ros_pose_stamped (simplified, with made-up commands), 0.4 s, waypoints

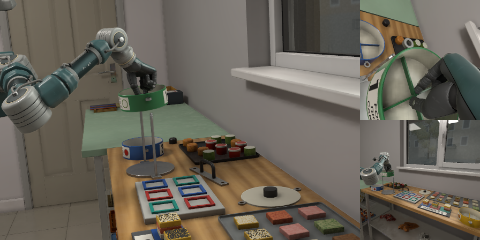R 293 -499 1076, 6 -13 -99, 99 13 4, 1, tips 15 34 125, 16 54 125, 6 45 63, -10 43 56, -22 42 51. Base. Camera -722 -1538 1272, 74 65 -18, 65 -76 -7
pose: {position: {x: 0.2933, y: -0.4989, z: 1.0761}, orientation: {x: 0.661, y: 0.747, z: -0.027, w: 0.065}}
gripper: {position: 0.0007}
thumb: {thumb_x: 0.0150, thumb_y: 0.0340, thumb_z: 0.1249}
index: {index_x: 0.0163, index_y: 0.0545, index_z: 0.1254}
middle: {middle_x: 0.0064, middle_y: 0.0449, middle_z: 0.0632}
ring: {ring_x: -0.0102, ring_y: 0.0431, ring_z: 0.0559}
little: {little_x: -0.0219, little_y: 0.0418, little_z: 0.0506}
base: {forward: 0.0000, left: 0.0000, turn_left: 0.000}

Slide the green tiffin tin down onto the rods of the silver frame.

pose: {position: {x: 0.2934, y: -0.4982, z: 1.0775}, orientation: {x: 0.661, y: 0.747, z: -0.028, w: 0.065}}
gripper: {position: 0.0000}
thumb: {thumb_x: 0.0157, thumb_y: 0.0434, thumb_z: 0.1220}
index: {index_x: 0.0180, index_y: 0.0461, index_z: 0.1229}
middle: {middle_x: 0.0063, middle_y: 0.0444, middle_z: 0.0637}
ring: {ring_x: -0.0097, ring_y: 0.0419, ring_z: 0.0564}
little: {little_x: -0.0213, little_y: 0.0414, little_z: 0.0509}
base: {forward: 0.0000, left: -0.0001, turn_left: 0.000}
